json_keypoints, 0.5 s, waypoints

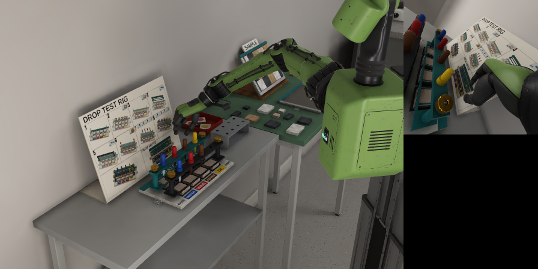R 435 -609 92, 31 -6 -95, 92 27 28, 15, tips 15 25 124, 15 68 125, 6 43 74, -10 40 66. Base. Camera 604 1047 972, -13 -87 -47, -99 15 0
{"arm": {"points": [397.5, -602.4, 206.1, 418.3, -614.2, 87.2, 450.7, -604.7, 97.1], "thumb": [15.1, 25.3, 124.0], "index": [15.0, 67.8, 125.1], "middle": [6.1, 43.3, 74.3], "ring": [-10.1, 40.1, 66.3]}, "base": [0.0, 0.0, 0.000]}

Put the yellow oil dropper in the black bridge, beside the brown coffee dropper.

{"arm": {"points": [331.4, -637.5, 155.6, 337.3, -658.0, 36.2, 371.0, -648.5, 41.5], "thumb": [15.3, 25.3, 124.0], "index": [14.7, 68.1, 125.1], "middle": [6.0, 43.3, 74.4], "ring": [-10.1, 40.1, 66.4]}}
